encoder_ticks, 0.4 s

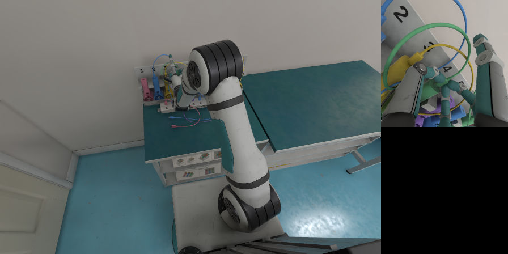R joints -16 39 113 22 -62 79, 773 115 195, 100 -6 -2, -6 -100 1, 10, tips 0 -12 131, 90 -29 145, 7 12 132, -6 11 132, -92 -29 143. Torso joints 622. Base. Head -10 56. Camera 12 175 756, 55 -10 -83, -17 -99 0
1870,2492,3329,2295,1340,2948,10,0,-12,131,90,-29,145,7,12,132,-6,11,132,-92,-29,143,622,0,0,2048,1936,2682

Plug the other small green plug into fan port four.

1868,2500,3323,2297,1333,2949,0,0,0,122,90,-29,145,0,1,123,-1,0,123,-89,-29,145,622,0,0,2048,1936,2682
